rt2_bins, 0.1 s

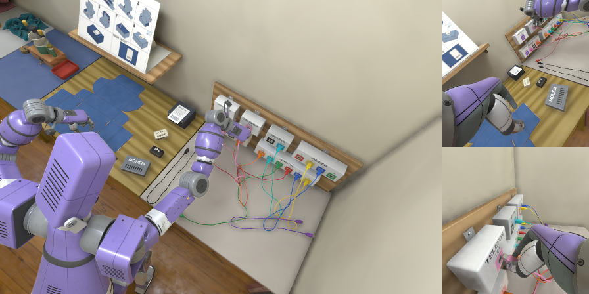R 711 -454 234, 53 -21 -82, -36 -93 0, 3, tips 19 35 124, 16 59 125, 7 45 63, -10 44 56. L 459 220 264, 0 -1 -100, -82 57 -1, 15, tips 15 -25 124, 15 -68 125, 6 -43 75, -10 -40 67. Base. Camera -11 -427 1251, 51 5 -86, 27 -96 10

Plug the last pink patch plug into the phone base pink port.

0 128 128 128 128 128 128 254 128 125 129 127 131 129 128 128 128 128 128 128 128 128 128 128 128 128 213 128 128 128 128 128 128 128 128 128 128 128 128 128 128 128
